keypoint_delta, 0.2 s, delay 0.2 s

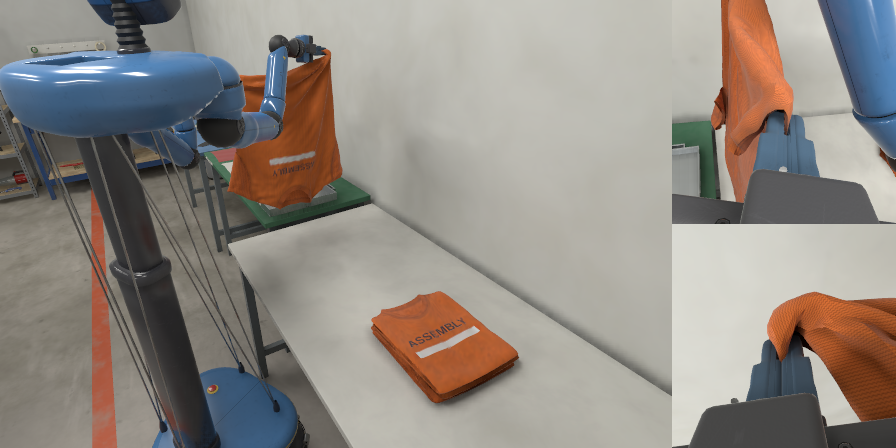R -64 150 1776, 65 17 74, -5 98 -19, 5. L -391 226 1604, 96 26 14, 14 0 -99, 3. Base. Camera 902, -2 46 89, 100 5 0

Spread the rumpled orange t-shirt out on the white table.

R500536499500505499500495501 L500537499500500505501500496 B500500500
